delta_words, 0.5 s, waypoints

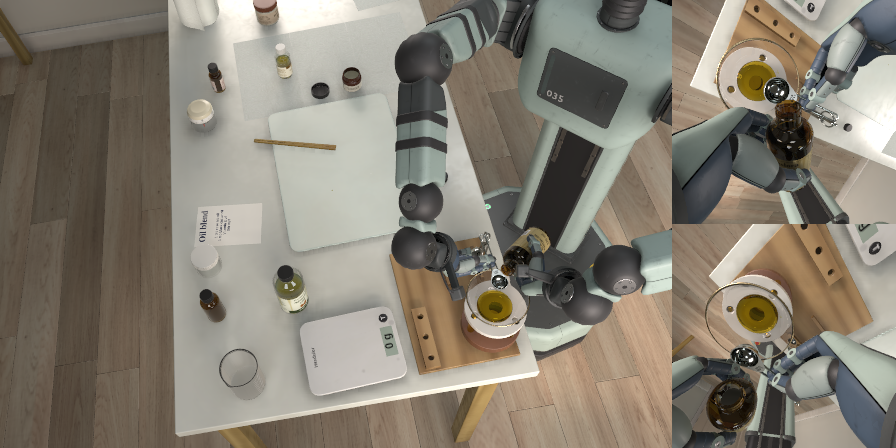R 201 1010 515, 94 25 23, -29 95 14, 0, tips 12 36 103, 19 40 104, 5 42 104, -9 36 47. L 262 991 523, -6 21 98, 19 -96 21, 42, tips 12 -12 104, 18 -66 105, 3 -67 106, -11 -64 102. Base. Camera 1196, -6 86 51, 100 7 0

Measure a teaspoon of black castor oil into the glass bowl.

R down 5 near 1 tipaway 2t505521489i496484491m499488492r500500500 L left 4 down 6 near 1 tipaway 4 tipright 4 close 15t501486498i500508499m500506499r500503499 B500500500
